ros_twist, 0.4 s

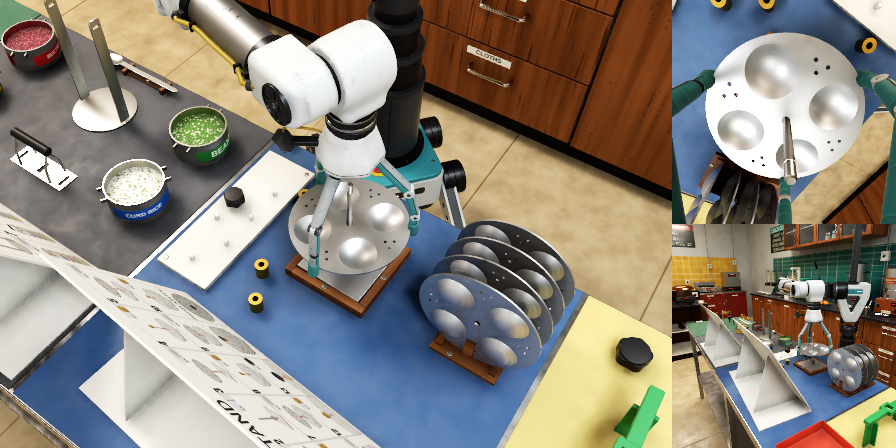R 644 -303 96, -2 0 -100, -65 76 1, 161, tips 0 -85 200, 75 45 200, -76 45 200. Base. Camera 1222 -485 879, -59 17 -79, 28 96 0

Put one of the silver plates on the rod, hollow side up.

twist: {linear: {x: 0.002, y: 0.000, z: -0.098}, angular: {x: 0.00, y: 0.00, z: 0.00}}
gripper: {position: 0.147}
thumb: {thumb_x: 0.000, thumb_y: 0.000, thumb_z: 0.000}
index: {index_x: 0.000, index_y: 0.000, index_z: 0.000}
middle: {middle_x: 0.000, middle_y: 0.000, middle_z: 0.000}
cmd_vel: {linear: {x: 0.000, y: 0.000}, angular: {z: 0.000}}
